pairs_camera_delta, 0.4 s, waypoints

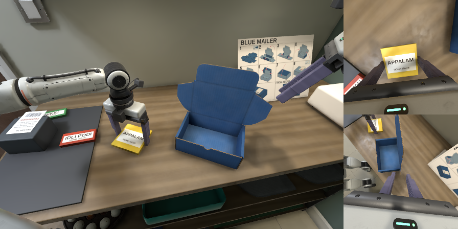R 316 -58 429, -36 54 76, 60 -50 63, 39. L -151 87 592, 0 74 67, 94 24 -26, 114. Base. Head 20 42. Camera 473, 0 -74 -67

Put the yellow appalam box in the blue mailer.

R: position x=+0 y=+0 z=+0 | L: position x=+0 y=-7 z=-6 grip=-3 | base forward=+0 left=+0 turn_left=+0.0
